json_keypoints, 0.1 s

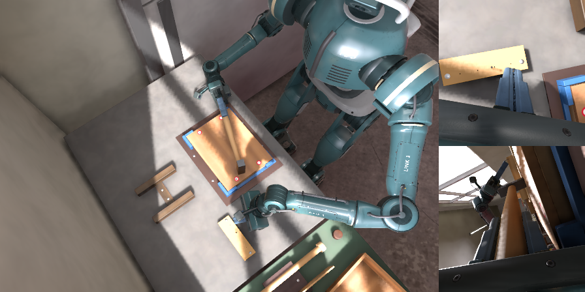R 374 -155 74, 37 93 0, -17 7 -98, 29. L 566 175 79, 47 -21 -86, -40 -92 0, 1. Base. Camera 695 342 1185, -19 -34 -92, -81 59 -5
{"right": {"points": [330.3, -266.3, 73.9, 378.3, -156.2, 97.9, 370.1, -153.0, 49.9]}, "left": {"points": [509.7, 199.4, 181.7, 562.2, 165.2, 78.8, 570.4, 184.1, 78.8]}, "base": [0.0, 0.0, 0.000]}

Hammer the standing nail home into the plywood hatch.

{"right": {"points": [328.5, -265.6, 85.6, 374.0, -154.5, 94.8, 370.5, -153.2, 75.1]}, "left": {"points": [491.8, 190.3, 182.7, 544.1, 156.0, 79.8, 552.2, 174.3, 79.8]}}
